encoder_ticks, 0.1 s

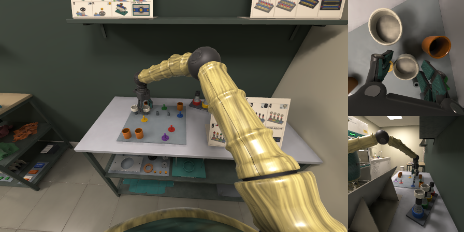R joints 110 3 40 61 -44 -64 3, 936 16 68, 0 0 -100, 55 -83 0, 72. Torso joints 635. Base. Head -13 40. Camera 133 -19 643, 75 -17 -64, -22 -98 0
3305,2087,2508,2742,1549,1323,2086,72,635,0,0,2048,1902,2505

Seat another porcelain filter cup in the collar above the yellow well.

3304,2086,2508,2740,1549,1323,2085,48,635,0,0,2048,1902,2505
